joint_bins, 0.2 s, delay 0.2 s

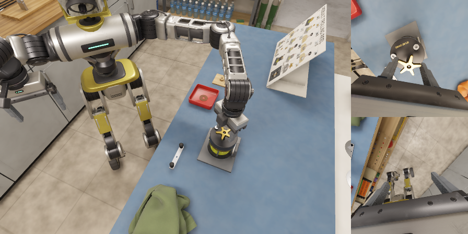R joints 138 53 -109 115 -56 97 -120, 344 -211 309, 0 0 -100, 0 -100 0, 110. L joints 96 49 -94 74 94 -91 123, 529 334 148, 0 0 -100, 99 15 0, 58. Torso joints 377. Base. Camera 862 25 793, -57 21 -79, 36 93 -2

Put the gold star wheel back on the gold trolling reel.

128 128 128 128 128 128 128 255 127 128 128 129 127 130 128 125 128 128 128 128
